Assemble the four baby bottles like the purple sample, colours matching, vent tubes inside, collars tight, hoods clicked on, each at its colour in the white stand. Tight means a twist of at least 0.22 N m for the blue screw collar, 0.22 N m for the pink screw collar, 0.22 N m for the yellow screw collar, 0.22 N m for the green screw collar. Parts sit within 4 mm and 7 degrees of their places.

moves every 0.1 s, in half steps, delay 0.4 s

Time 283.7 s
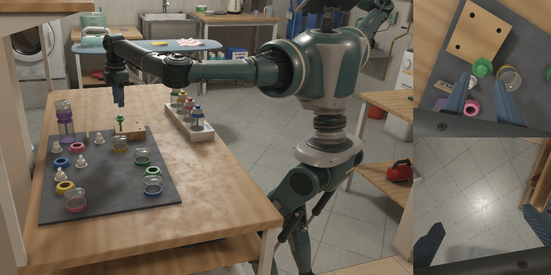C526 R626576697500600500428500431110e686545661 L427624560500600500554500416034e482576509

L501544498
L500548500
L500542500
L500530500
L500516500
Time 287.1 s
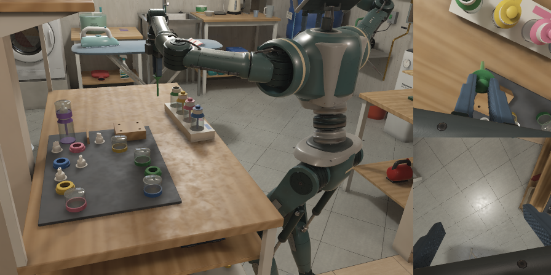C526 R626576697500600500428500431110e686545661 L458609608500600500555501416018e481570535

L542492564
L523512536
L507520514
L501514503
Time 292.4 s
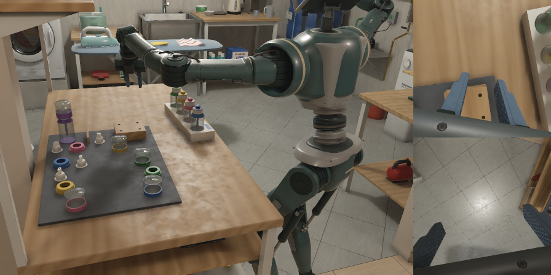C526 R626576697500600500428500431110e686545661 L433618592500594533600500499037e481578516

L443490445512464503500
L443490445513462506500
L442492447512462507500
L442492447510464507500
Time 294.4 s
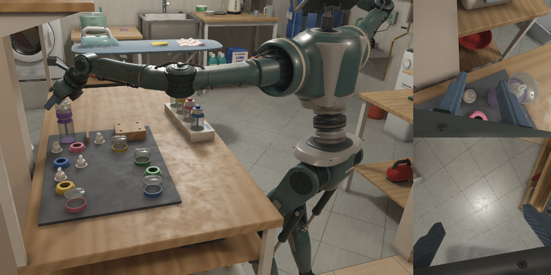C526 R626576697500600500428500431110e686545661 L376620534433571519527500596043e485581500

L500526500
L502512501
hold
L500500500
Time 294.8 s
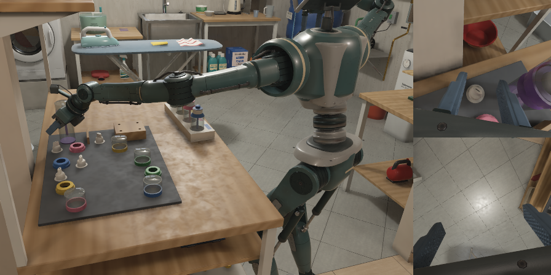C526 R626576697500600500428500431110e686545661 L376641533432571518525500597043e485588503

hold
hold
L500514500
L500532500
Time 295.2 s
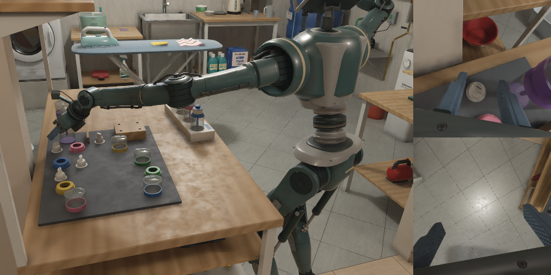C526 R626576697500600500428500431110e686545661 L376644533432571518525500597043e485589504

L498546499
L498548499
L500540500
L500530500
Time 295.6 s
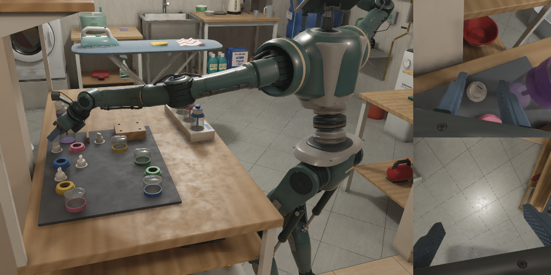C526 R626576697500600500428500431110e686545661 L376646533432571518525500597043e485590505

L499516502
hold
L500500500
hold
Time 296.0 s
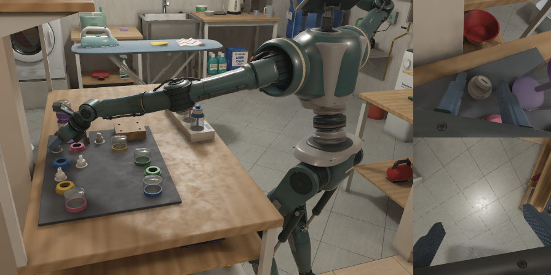C526 R626576697500600500428500431110e686545661 L376655533432571518526500597043e484594509

L500500500500500500475
hold
hold
hold
hold
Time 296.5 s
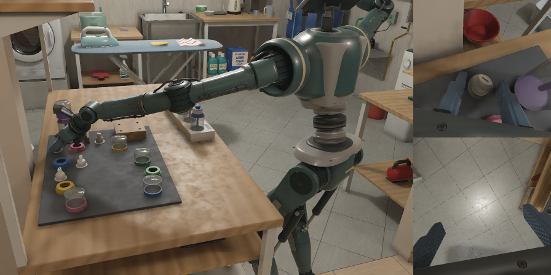C526 R626576697500600500428500431110e686545661 L376656533432571518525500597043e484596511

hold
L500496500
L500478500
L506456501500502500500
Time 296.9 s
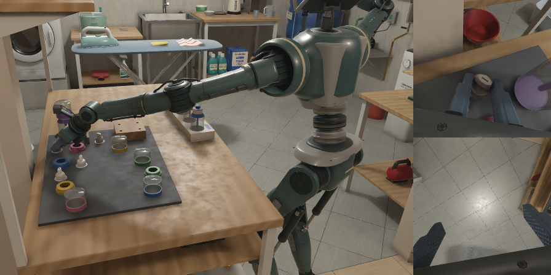C526 R626576697500600500428500431110e686545661 L376656533432571518525500597026e484596511

L527440507500514500500
L552438516500526500500
L571452522500534500500
L580468526500538500500
L584476528500540500500
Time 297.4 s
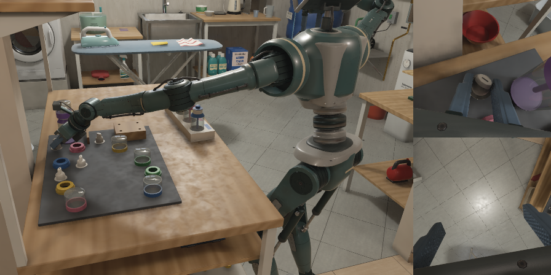C526 R626576697500600500428500431110e686545661 L376652533432571518526500597026e484593507

L586476528501542498500
L584478528501542498500
L584478528500542500500
L587478527500540500500
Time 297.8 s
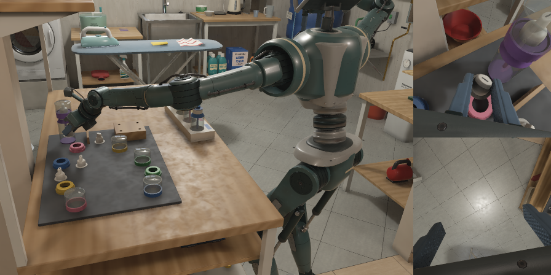C526 R626576697500600500428500431110e686545661 L389642537437571532546501589026e490585489

L587476527500540500500
L585478526500542500500
L585478526501542498500e523486473
L586478524501540498500e524490475
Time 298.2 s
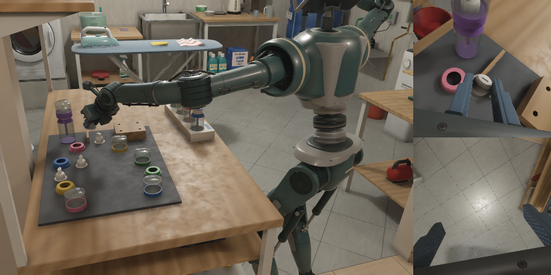C526 R626576697500600500428500431110e686545661 L407637543449571549570500572026e497579479

L586476524500540500500
L586476522500542500500
L586476524500542500500
L586476524502540501500
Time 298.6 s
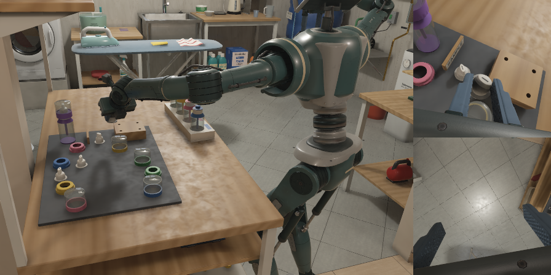C526 R626576697500600500428500431110e686545661 L424632549465571561587500549026e503574472

L584478521501540498500
L587478520501540498500
L585476520500540500500
L585476520500540500500
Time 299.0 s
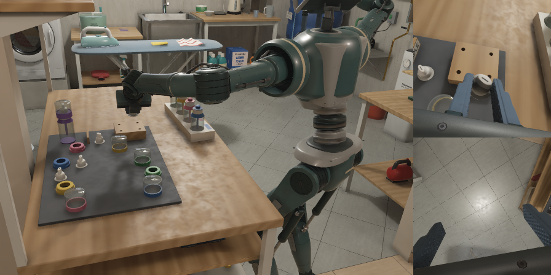C526 R626576697500600500428500431110e686545661 L443627554484571568598500522026e508572468

L585476520500540500500
L585478520500540500500
L584478517500540500500
L584478517501538498500
